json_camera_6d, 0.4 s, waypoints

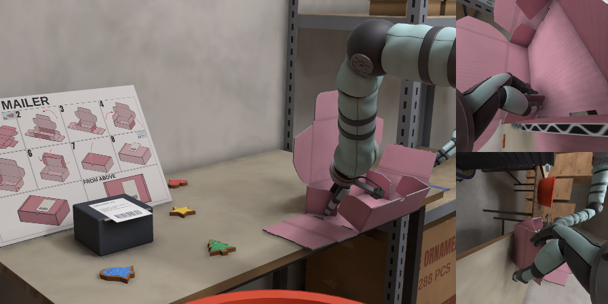R 512 18 1481, -67 62 40, -41 14 -90, 67, tips 13 0 104, 18 79 105, 4 79 106. L 225 129 1346, -40 83 39, -30 28 -91, 0, tips 14 -31 105, 21 -41 104, 3 -42 103. Base. Camera 471, 1 -97 -25
{"right": {"position": [0.512, 0.018, 1.481], "rotation": [0.621, 0.767, -0.159, -0.408, 0.144, -0.902], "gripper": 0.067, "thumb": [0.013, 0.000, 0.104], "index": [0.018, 0.079, 0.105], "middle": [0.004, 0.079, 0.106]}, "left": {"position": [0.225, 0.129, 1.346], "rotation": [0.869, 0.477, -0.135, -0.297, 0.284, -0.912], "gripper": 0.000, "thumb": [0.014, -0.031, 0.105], "index": [0.021, -0.041, 0.104], "middle": [0.003, -0.042, 0.103]}, "base": [0.000, 0.000, 0.000]}

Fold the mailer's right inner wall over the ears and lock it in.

{"right": {"position": [0.511, 0.019, 1.481], "rotation": [0.622, 0.767, -0.159, -0.408, 0.144, -0.902], "gripper": 0.067, "thumb": [0.013, -0.001, 0.104], "index": [0.018, 0.079, 0.105], "middle": [0.003, 0.080, 0.105]}, "left": {"position": [0.222, 0.137, 1.348], "rotation": [0.943, 0.247, -0.224, -0.291, 0.279, -0.915], "gripper": 0.000, "thumb": [0.015, -0.054, 0.095], "index": [0.017, -0.031, 0.100], "middle": [0.004, -0.039, 0.101]}, "base": [0.000, 0.000, 0.000]}
